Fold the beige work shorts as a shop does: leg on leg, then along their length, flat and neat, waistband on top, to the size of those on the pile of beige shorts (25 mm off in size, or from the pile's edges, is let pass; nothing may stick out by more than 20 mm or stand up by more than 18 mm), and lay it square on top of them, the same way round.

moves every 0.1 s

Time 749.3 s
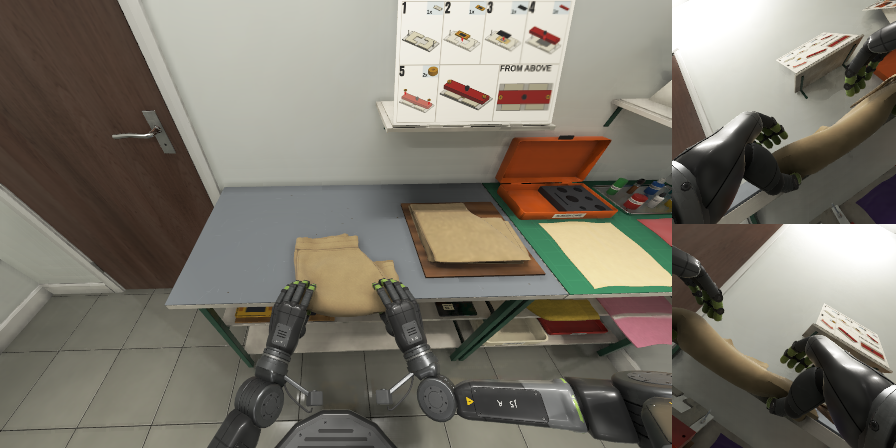C544 R528639321470547583484412544056t515511625i521581625m504581625r487581621l473583609e614601259 L484639320525547585487588455055t515489624i521418626m504419625r488419621l473417609e433629200 E500541

R500499500t500504500i500495500m500496500r500497500 L499499500t500498500i500502500m500502500r500502500l500503500
Rt500504500i500497500 Lm500501500r500503500l500503500
Rt500504500 Lt500491500i500505500m500503500r500503500l500503500
Rt500504500i500497500m500498500r500496500l500496500 Lt500498500i500502500r500500501l500500501
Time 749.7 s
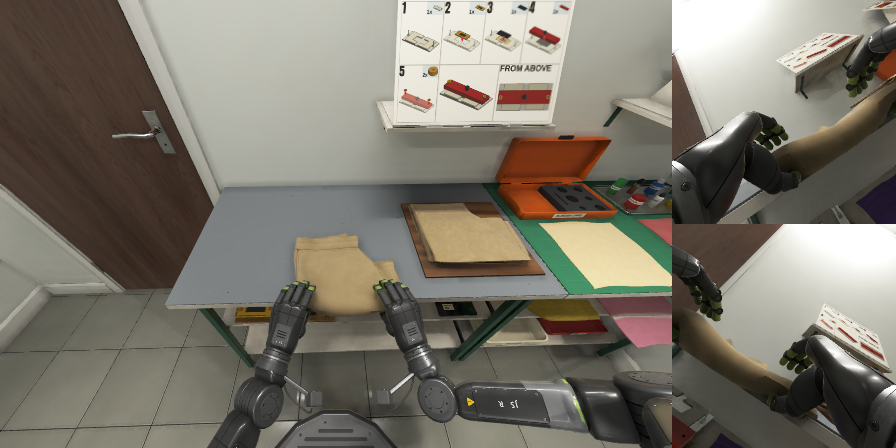C544 R528638321470547583484412544049t515514625i521578625m504578625r487578621l473580609e615601259 L483638320525547585487588455049t516486624i521422626m504421625r488423621l473421609e433629200 E500541

Rt500510498i500493499m500496499r500493500l500493500 Lt500496500i500502500r500502500l500502500
Rt500504500i500498500m500497500r500498500l500498500 Lt500489498i500506499m500504499r500505500l500505500
R499500500t500505500i500498500r500496500l500496500 L499500500t499495500i500503500m500503500r500502500l500502500
R500500499t500500501m500499500r500499500l500499500 Lt500494500i500504500r500504500l500504500
